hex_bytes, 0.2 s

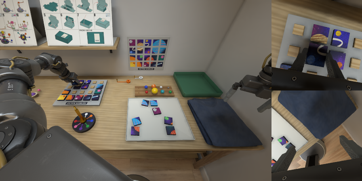R 462 338 279, 0 100 0, 88 0 -48, 110. L -517 539 680, 0 92 40, 100 0 1, 45. Base. Head 29 43. Camera 609, 0 68 73, 100 0 0

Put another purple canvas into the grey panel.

8008008008008008000007A96238458008008009D1800800800800800
